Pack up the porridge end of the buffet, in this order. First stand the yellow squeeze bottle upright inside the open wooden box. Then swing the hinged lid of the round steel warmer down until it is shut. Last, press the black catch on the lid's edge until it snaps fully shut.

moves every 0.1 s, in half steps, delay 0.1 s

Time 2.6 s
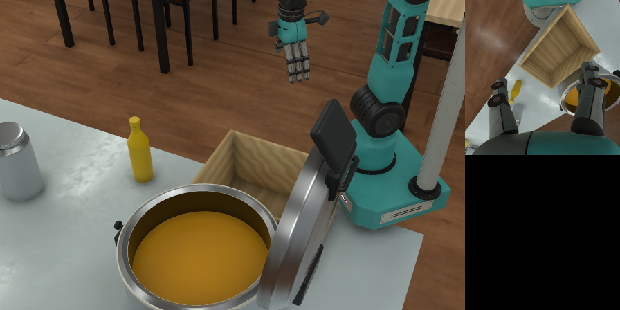C543 R531703544501600500533500405106t500436622i519562623m500562623r481562623

hold
R492504502500502500500t500503500i500496500m500496500r500496500
R477510507499506502500t500507500i500493500m500493500r500493500
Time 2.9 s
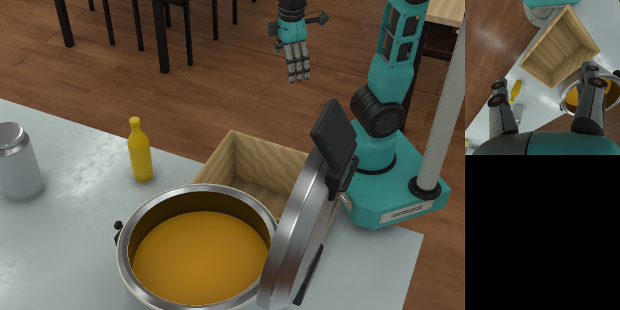C543 R531703544501600500532500405106t500436622i519562623m500562623r481562623

R456522513499510504500t500510500i500490500m500490500r500490500
R435532519500514506500t500510499i500490499m500490499r500490499
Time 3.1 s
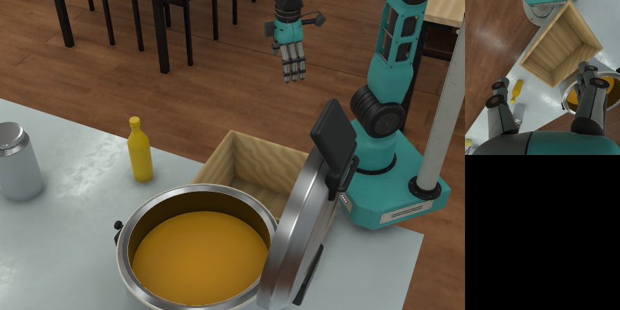C543 R528704545500600500530500405101t500441622i519557624m500557624r481557624

R419540524500518506500t500509499i500490499m500490499r500490499
R412544526498518507500t500508500i500490500m500490500r500490500
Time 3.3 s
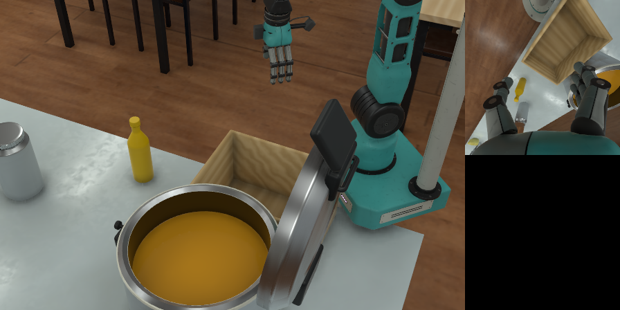C543 R520708547498600500524500403088t500447622i519550623m500550623r481550623

R407548525498516507500t500507500i500490500m500490500r500490500
R407548523499514504500t500506500i500494500m500494500r500494500
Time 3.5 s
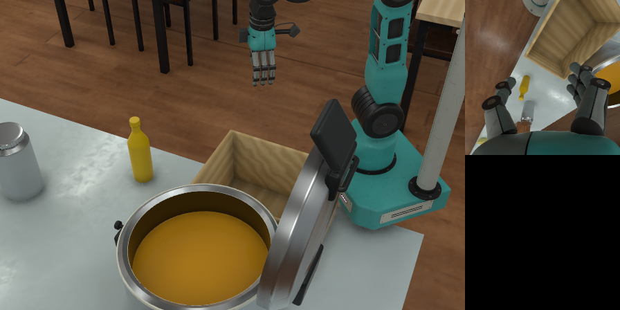C543 R511713550496600499518500402079t500451622i519544623m500544623r481544623

R408546521499512504500t500507500i500495500m500495500r500495500
R406546521500510506500t500508499i500495500m500495500r500495500
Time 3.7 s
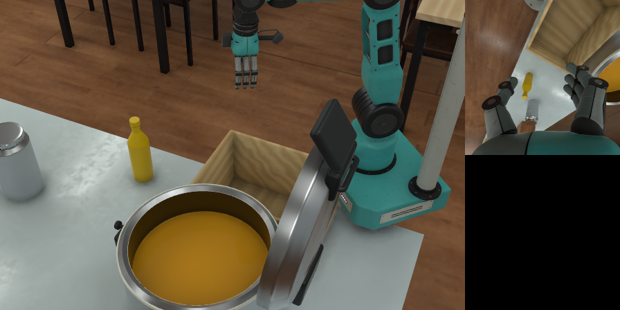C543 R501718553495600499513500401071t500454622i519540623m500540623r481540623

R406546521500508506500t500500499i500499500m500499500r500499500
R408546521499508504500t500506500i500494500m500494500r500494500
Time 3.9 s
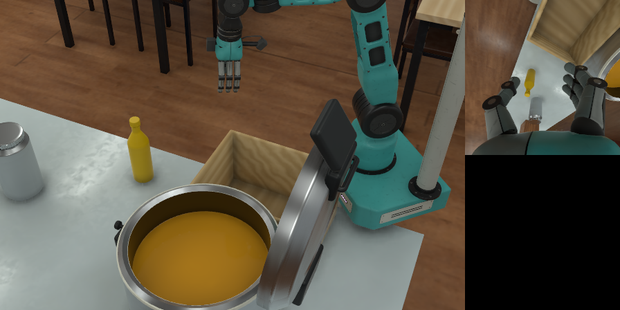C543 R491723555492600499510500400065t500458622i519537623m500537623r481537623

R409546523499508504500t500499500i500498500m500498500r500498500
R407548523501508504500t500503500i500499500m500499500r500499500
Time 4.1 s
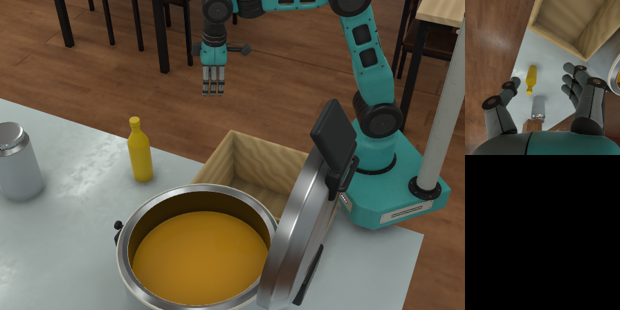C543 R481728557491600499507500400062t500459622i519536623m500536623r481536623

R409548523501506504500t500504500i500499500m500499500r500499500
R409548523499506504500t500513499i500494500m500494500r500494500
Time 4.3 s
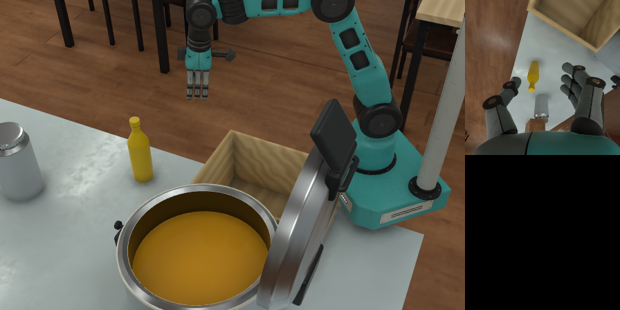C543 R472733560490600500504500400061t500459622i519535623m500535623r481535623

R408548527499508504500t500501500i500501500m500501500r500501500
R410548526501506502500t500502500i500501500m500501500r500501500
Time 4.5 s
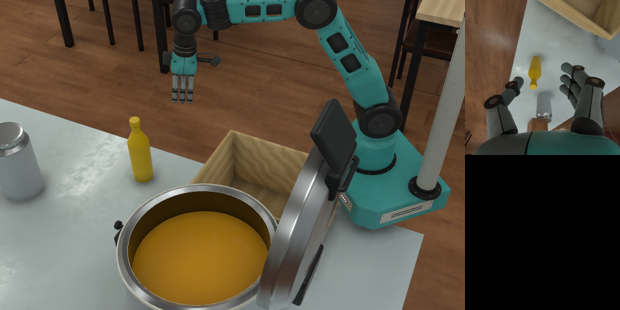C543 R462738563489599500502500400053t500465622i519533623m500533623r481533623

R408550527501506502500t500497500i500503500m500503500r500503500
R410552526501506504500
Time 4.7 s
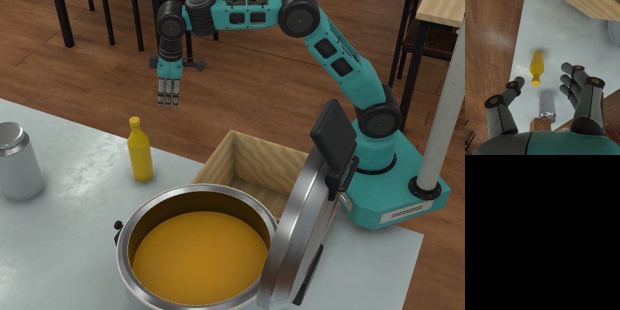C543 R452744566489599500500500400055t500464622i519534623m500534623r481534623

R414550527499506504500
R419548528
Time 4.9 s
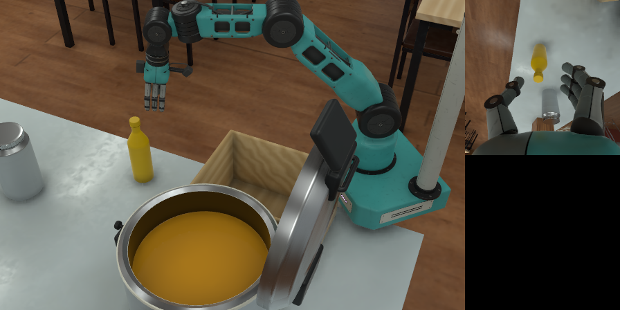C543 R443749568488599501497500400057t500464622i519535623m500535623r481535623

R432538524501504502500
R450528515
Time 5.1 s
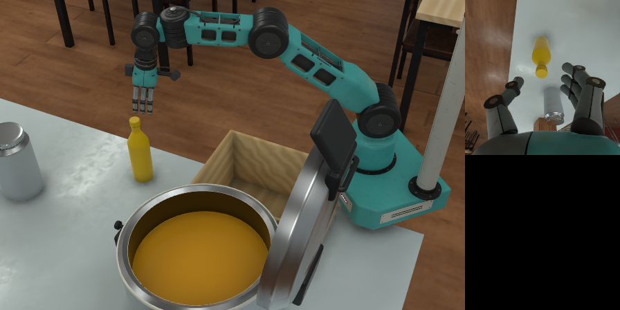C543 R435754571487599500496500400057t500463622i519535623m500535623r481535623

R473514508501502502500
R489506505
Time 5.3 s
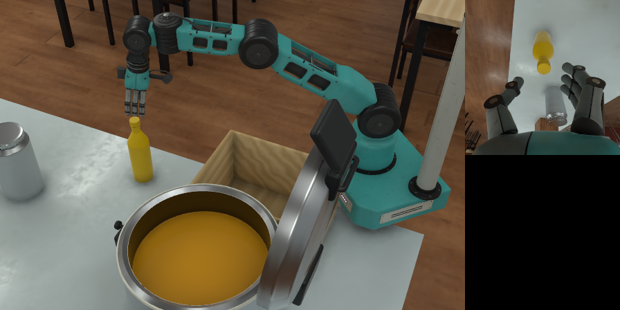C543 R430757573487599501495500400058t500463622i519535623m500535623r481535623

hold
hold
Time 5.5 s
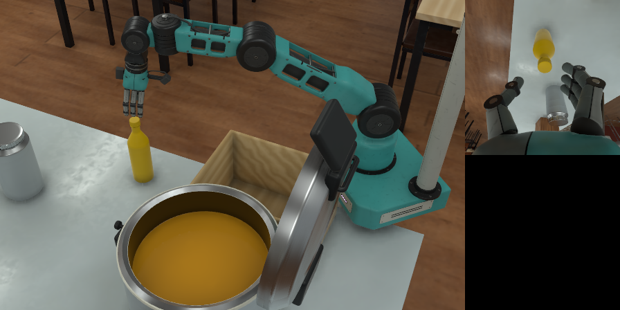C543 R430757573487599501495500400058t500463622i519535623m500535623r481535623

R500502500t500501500
R499512498t500504500i500496500m500496500r500496500
R498526499t500505500i500495500m500495500r500495500
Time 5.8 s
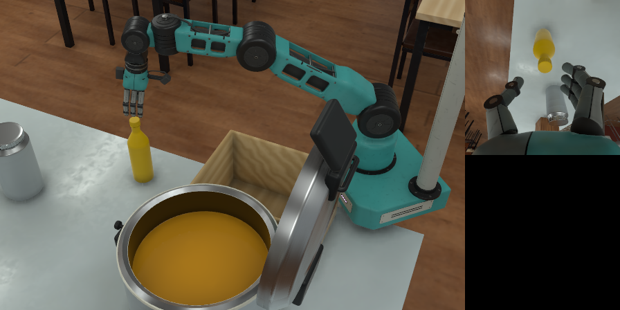C543 R430757573487599501495500400058t500463622i519535623m500535623r481535623

R495544497t500505500i500495500m500495500r500495500
R495558497t500505500i500495500m500495500r500495500
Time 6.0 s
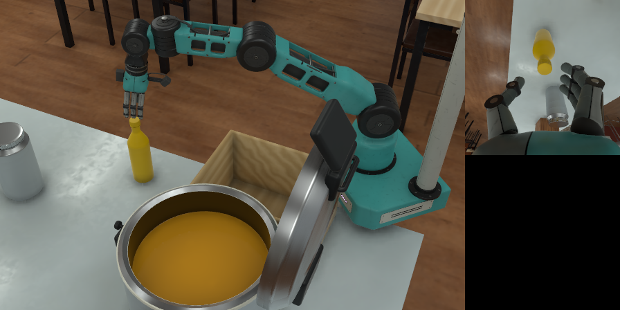C543 R430759573486599501495500400053t500465622i519533623m500533623r481533623

R495556497i500498500m500498500r500498500
R496546499t500510498i500495499m500495499r500495499
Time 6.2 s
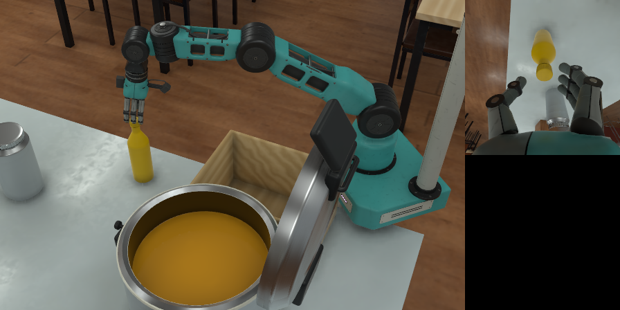C543 R429766573487599501495500400048t500468622i519530623m500530623r481530623

R498536499t500502500i500499500m500499500r500499500
R498530499t500505500i500497500m500497500r500497500
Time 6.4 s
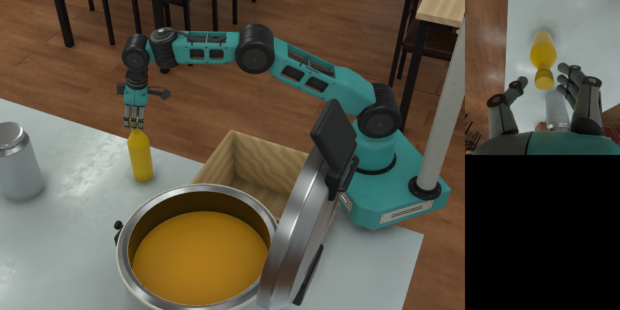C543 R429770573487599501495500400043t500471621i519528623m500528623r481528623

R498516499t500498501i500500501m500500501r500500501
hold
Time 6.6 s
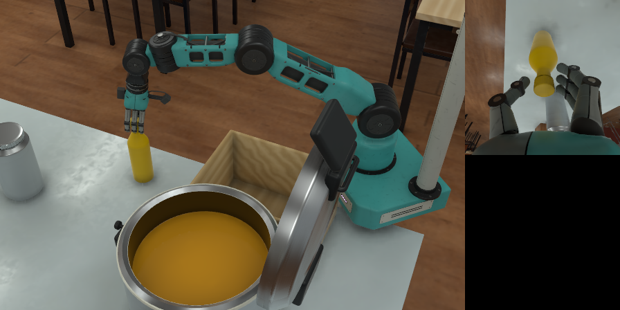C543 R428774573486599501495500400040t500473621i519527623m500527623r481527623

Ri500501500m500501500r500501500
R500500500
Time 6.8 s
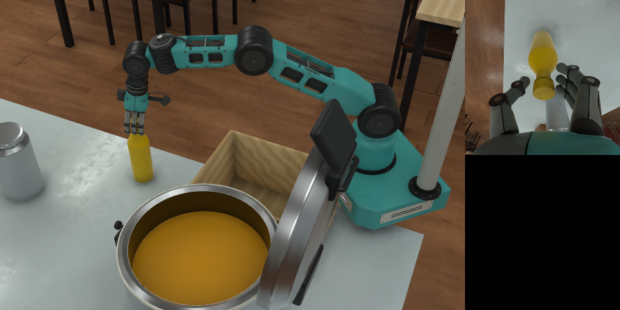C543 R428774572487599501495500400041t500472622i519527623m500527623r481527623

Rt500502500i500497500m500497500r500497500
Rt500506500i500494500m500494500r500494500
Rt500509500i500491500m500491500r500491500
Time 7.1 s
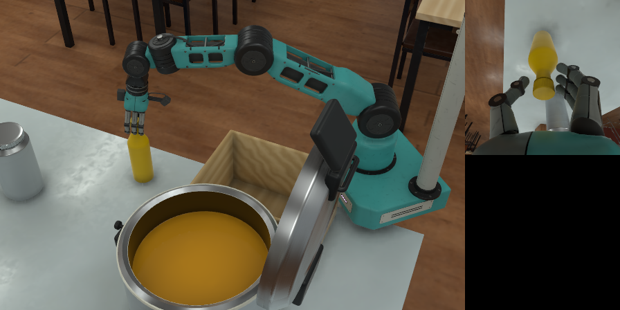C543 R428775572487599501495500400039t500472622i519526623m500526623r481526623

Rt500511500i500489500m500489500r500489500
Rt500512500i500488500m500488500r500488500
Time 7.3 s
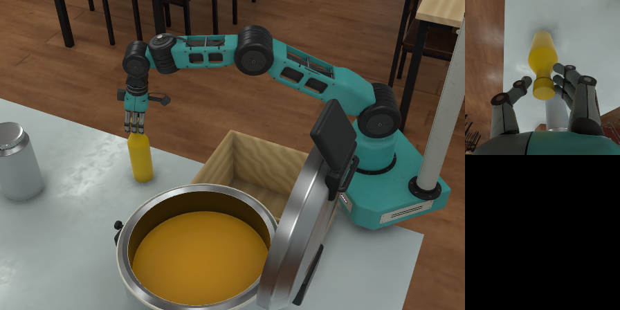C543 R428775572487599501495500400029t500477622i519521623m500521623r481521623

Rt500504499i500498499m500498499r500498499
Rt500508496i500498498m500496497r500498498
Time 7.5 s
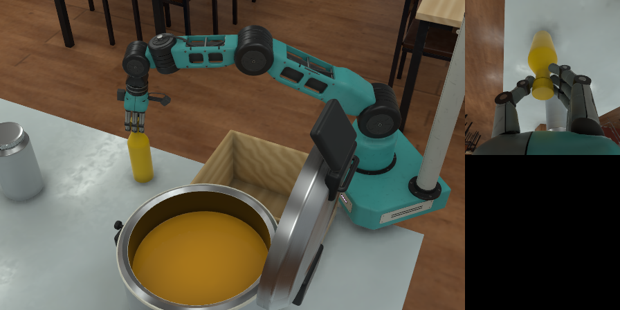C543 R428774572486599501495500400021t500482622i519514623m500518624r481514623

Rt500514493i500496497m500491496r500496497
R500498500t500515493m500489496
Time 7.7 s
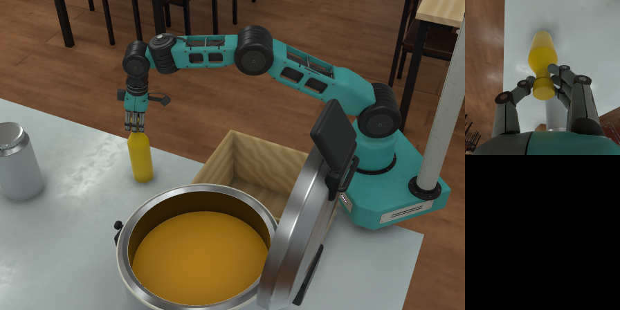C543 R428775572487599501495500400021t500483621i519514622m500519623r481514622

R502486499t500515494i500493498m500486496r500493498
R506470498m500484495
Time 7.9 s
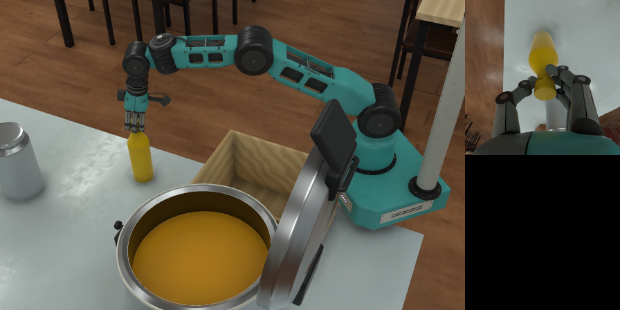C543 R428775572487599501495500400020t500486620i519511621m500520623r481512621

R509448495501498502500m500483495
R514428490m500482494r500494498
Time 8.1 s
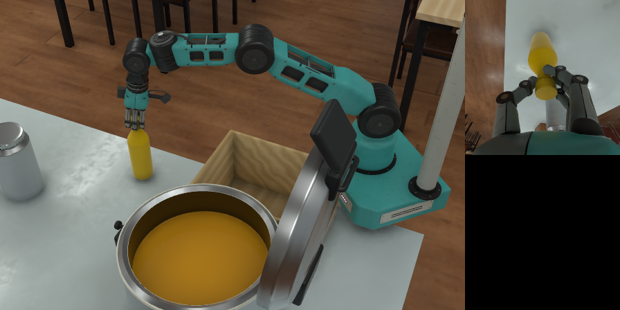C543 R429771572487599501495500400019t500486620i519508620m500520624r481511621

R524410481500496500500t500514494m500481494
R531404472499494498500i500499500
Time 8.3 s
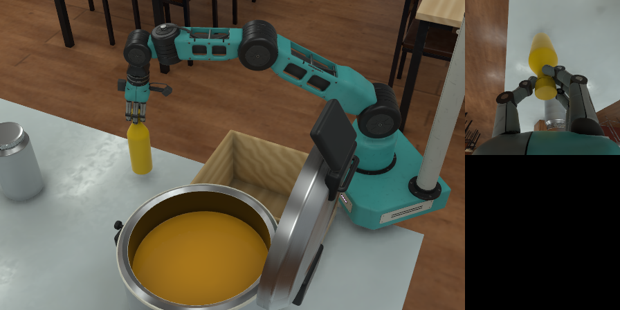C543 R430763571486599501496500400019t500486620i519507620m500520624r481510621

R541402463500492500500
R546408457500492500500
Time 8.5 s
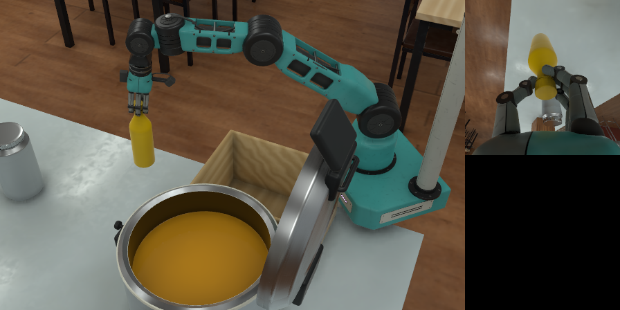C543 R434753568486599500498500400019t500486620i519506620m500520624r481510621

R552416449500490500500
R555424446500488500500
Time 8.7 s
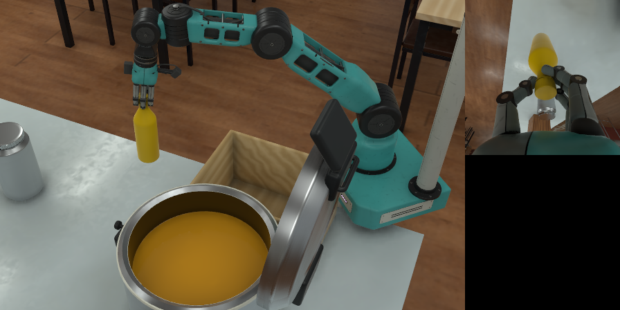C543 R439744563486599500501500400019t500486621i519506620m500520624r481510621

R562428442500488500500
R564436442499488498500
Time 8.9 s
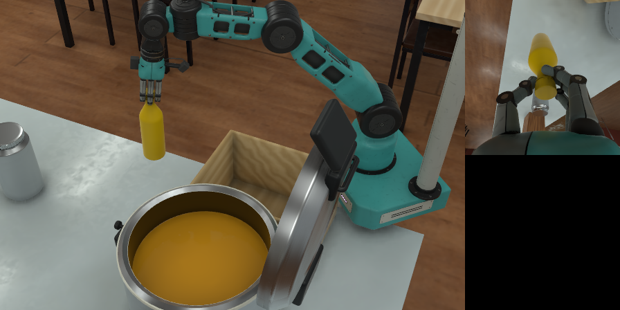C543 R445736557486599499506500400019t500486621i519506620m500520624r481510621

R570436440500486500500
R572438446500486500500
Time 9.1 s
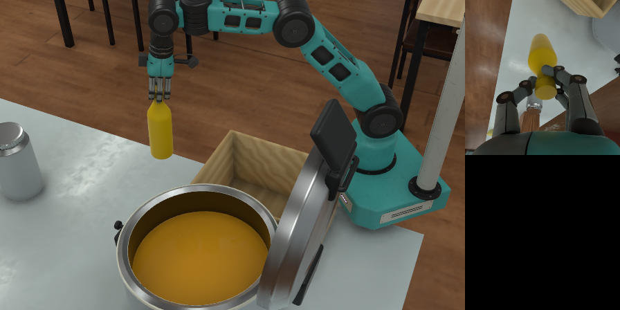C543 R451730551486599499510500401019t500486621i519506620m500520624r481510621

R578438446500484500500
R579444450499484498500
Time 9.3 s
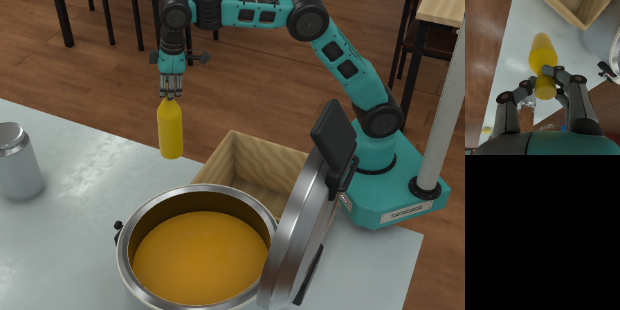C543 R459724545486599498516500401019t500486621i519506620m500520624r481510621

R587454454500484500500
R592464459500486500500
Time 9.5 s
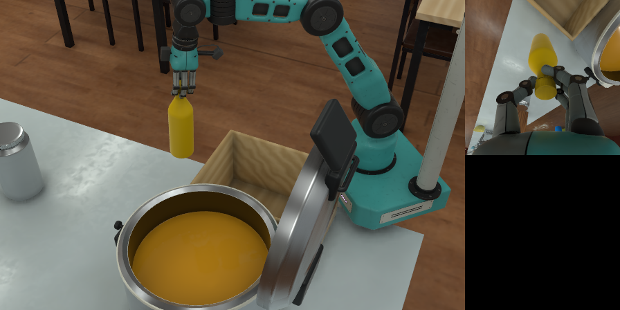C543 R467718539487599497522500402019t500486621i519506620m500520624r481510621

R598472457500484500500
R596476457499482498500
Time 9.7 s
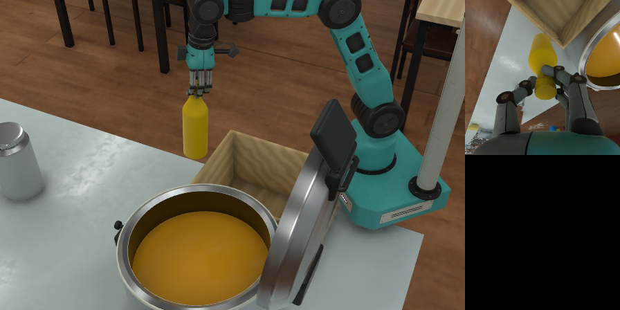C543 R477715535486599497527500404019t500486621i519506620m500520624r481510621

R598476459499480498500
R597480461500480500500
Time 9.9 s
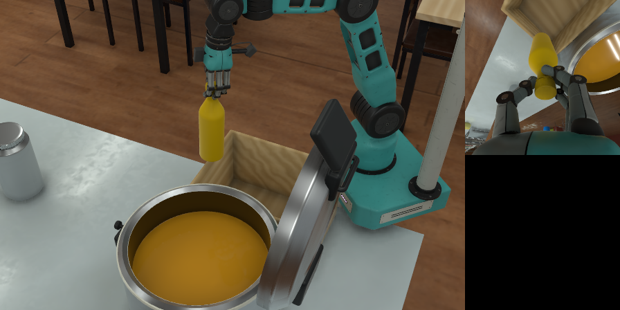C543 R487713530487599496533500406019t500486621i519506620m500520624r481510621

R594506466500482500500
R584540473499484498500
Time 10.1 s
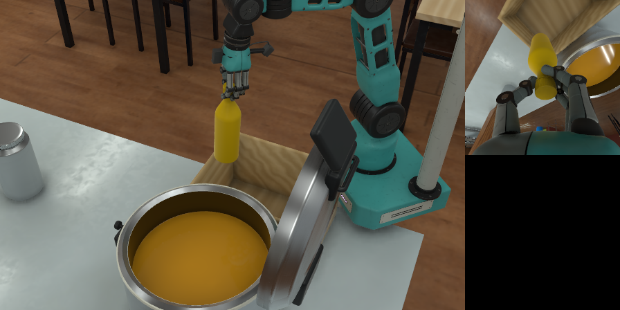C543 R498711526487599495540501408019t500486621i519506620m500520624r481510621

R568570482498488499500
R553586489498492501500
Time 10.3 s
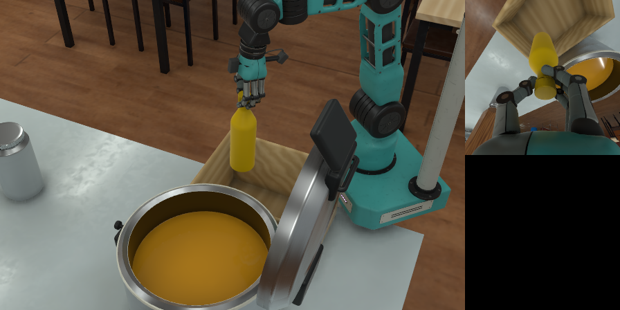C543 R506717523488599494545500411019t500486621i519506620m500520624r481510621

R538596493500496500500
R530600495
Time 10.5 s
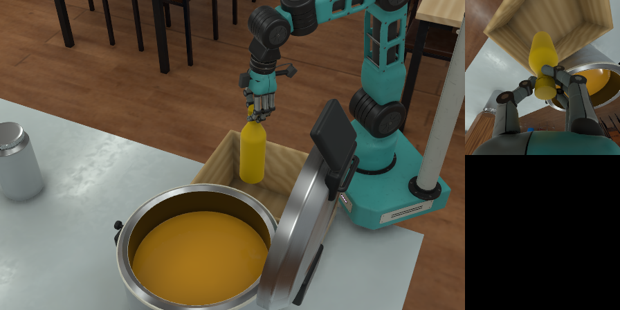C543 R511727522488599493547500412019t500486621i519506620m500520624r481510621

R522602498t500514495i500499500m500480493r500494498
R520602498
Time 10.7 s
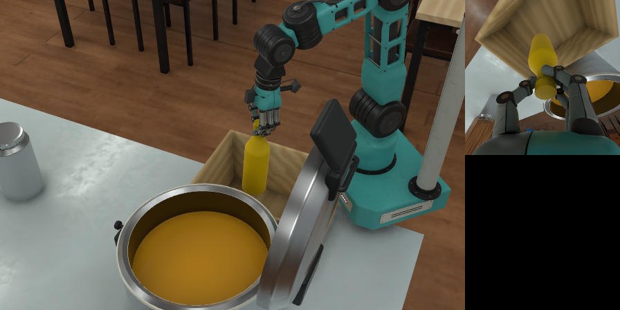C543 R514738522488599494547500412019t500486621i519506620m500520624r481510621

R518600499
R516594499
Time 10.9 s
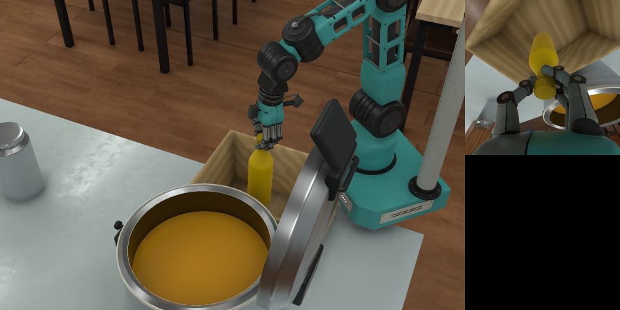C543 R516749522488599494547500412019t500486621i519505620m500519624r481509621

R513578500
R511558501
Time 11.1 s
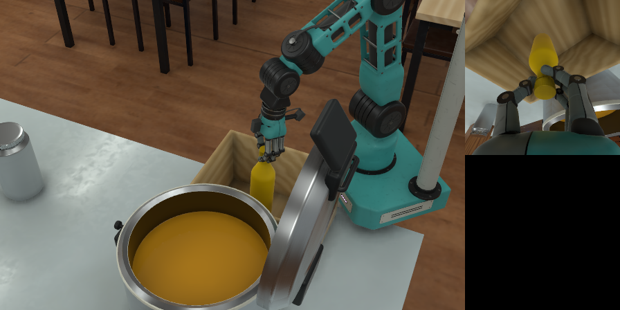C543 R518759522488599494547500412019t500486622i519505620m500519624r481509621

R506542500
R504532501
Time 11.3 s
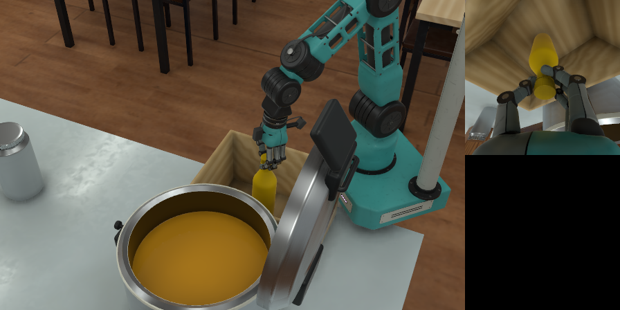C543 R519765522488599494547500412019t500486622i519505620m500519624r481509621

R504518499
R502504499
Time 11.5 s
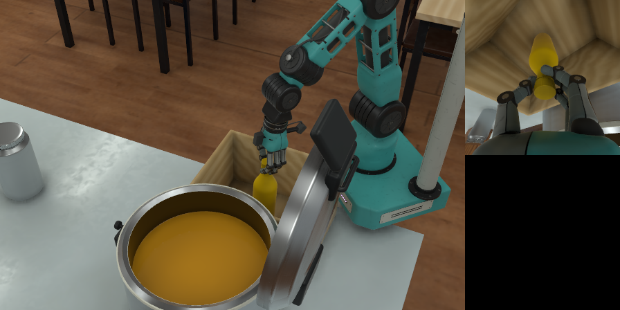C543 R519768522488599494547500412019t500486622i519505620m500519624r481509621

hold
hold
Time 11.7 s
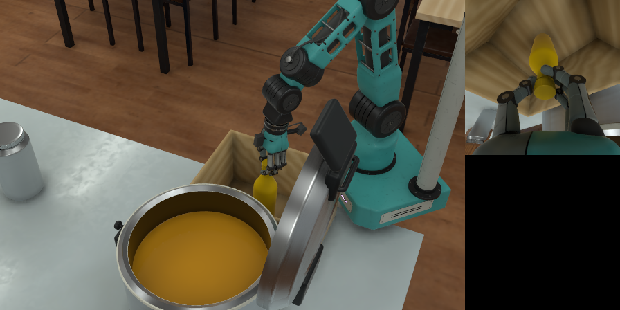C543 R519769522488599494547500412019t500485622i519505620m500519624r481509621

R500498500
R500504500
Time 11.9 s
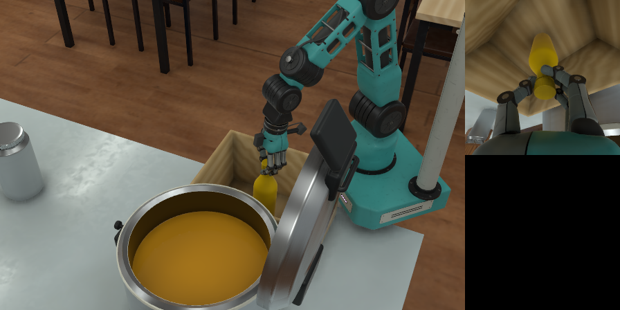C543 R519769522488599494547500412019t500485622i519505620m500519624r481509621

R500508500
R500510500
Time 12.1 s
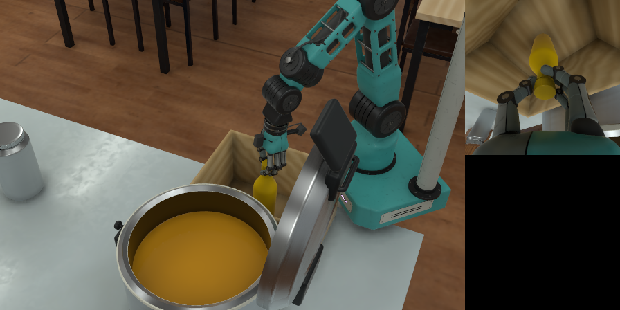C543 R519770522488599494547500412019t500485622i519505620m500519624r481509621

R500508500
R500498500
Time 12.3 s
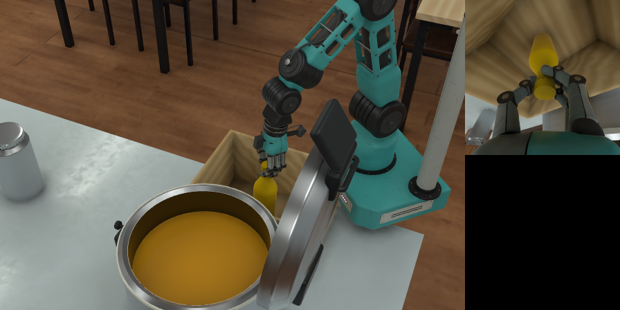C543 R519771522488599494547500412019t500486622i519505620m500519624r481509621

hold
hold
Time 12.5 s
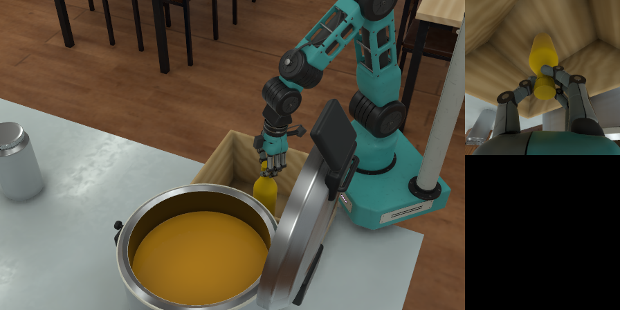C543 R519770522488599494547500412019t500486622i519505620m500519624r481509621

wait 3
Rt500513494m500482493r500495498
R500500500t500506498m500491498r500498499
Rt500499500m500500501r500501500
Ri500501500m500501500
hold
Rt500499500i500502500m500500499r500501500
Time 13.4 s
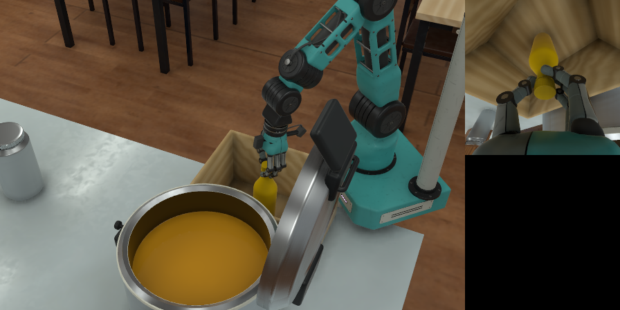C543 R519770522488599494547500412023t500484622i519506620m500521624r481511622

Ri500503501m500501500r500502500
Rt500494500i500507501m500505499r500507500
Rt500490499i500514502m500507499r500513500
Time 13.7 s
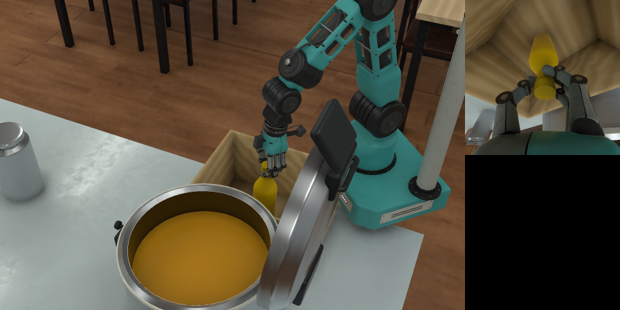C543 R519770522488599494547500412024t500483622i519508620m500522624r481512622

Rt500491500i500514502r500515501
Rt500494500i500511502m500502500r500513501
